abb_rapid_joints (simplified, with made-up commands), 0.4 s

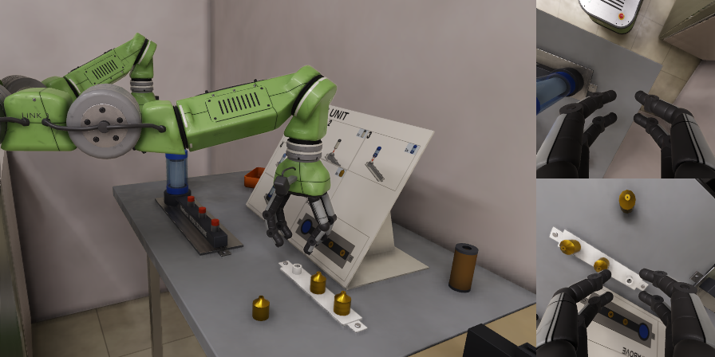R joints 12 17 59 28 47 -130 -90, 595 -308 87, 0 1 -100, -57 82 1, 38, tips 18 -27 147, 18 27 147, -18 27 147, -18 -27 147. L joints 15 -19 86 50 113 157 29, 472 302 130, 1 0 -100, -36 93 0, 25, tips 19 20 146, 18 -21 147, -18 -20 147, -18 20 146. Torso joints 735. Base. Camera 203 -899 418, 46 84 -30, 88 -47 4
T_ROB_R: MoveAbsJ [12.3,16.6,59.3,27.5,47.5,-130.2,-89.9], v10, fine, tool0;
T_ROB_R: g_MoveTo 38.4;
T_ROB_R: Set_thumb [18.4,-27.2,147.0];
T_ROB_R: Set_index [18.4,27.2,146.8];
T_ROB_R: Set_middle [-18.4,27.1,146.6];
T_ROB_R: Set_ring [-18.4,-27.0,146.6];
T_ROB_L: MoveAbsJ [15.1,-19.4,86.0,49.9,112.5,156.8,28.5], v10, fine, tool0;
T_ROB_L: g_MoveTo 24.8;
T_ROB_L: Set_thumb [18.7,20.1,146.2];
T_ROB_L: Set_index [18.4,-20.7,146.7];
T_ROB_L: Set_middle [-18.4,-20.2,146.5];
T_ROB_L: Set_ring [-18.4,20.2,146.2];
Set_torso [735.0];
Set_base [0.0,0.0,0.0];

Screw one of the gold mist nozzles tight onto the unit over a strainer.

T_ROB_R: MoveAbsJ [20.4,35.3,41.7,20.2,40.9,-119.8,-88.2], v300, fine, tool0;
T_ROB_R: g_MoveTo 40.7;
T_ROB_R: Set_thumb [18.4,-28.6,147.0];
T_ROB_R: Set_index [18.4,28.0,146.8];
T_ROB_R: Set_middle [-18.4,29.1,146.6];
T_ROB_R: Set_ring [-18.4,-29.0,146.6];
T_ROB_L: MoveAbsJ [15.1,-19.5,86.1,49.8,112.5,156.8,28.5], v10, fine, tool0;
T_ROB_L: g_MoveTo 24.9;
T_ROB_L: Set_thumb [18.7,20.2,146.2];
T_ROB_L: Set_index [18.4,-19.8,146.7];
T_ROB_L: Set_middle [-18.4,-19.9,146.6];
T_ROB_L: Set_ring [-18.4,19.4,146.6];
Set_base [-0.1,0.0,0.0];
